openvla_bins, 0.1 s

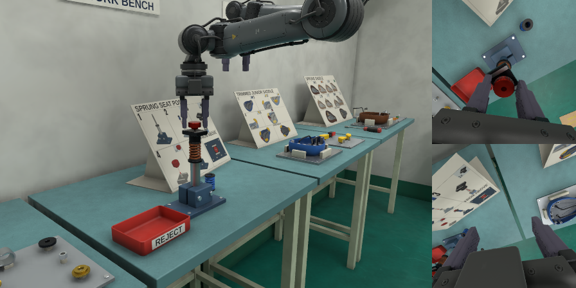R 79 -299 1258, 0 97 23, 79 -14 60, 94. L -56 -56 843, 0 97 23, 99 -3 12, 43. Base. Camera 376, 0 -97 -23

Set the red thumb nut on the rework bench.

128 128 128 128 128 128 255 128 128 128 128 169 138 117 128 128 128
